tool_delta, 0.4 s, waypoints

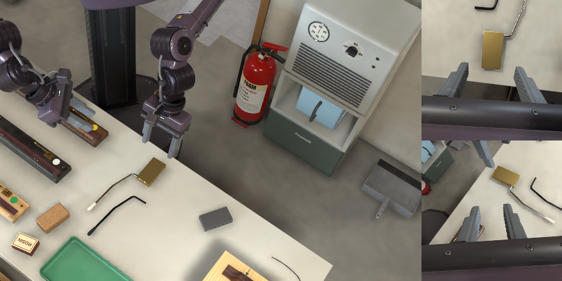R -177 1041 763, 68 73 3, 3 1 -100, 32. L -8 1109 748, -14 96 -22, -84 0 54, 66. Camera 1208, 9 82 57, 99 -11 0

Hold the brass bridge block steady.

R500500500 L499500491500500500500
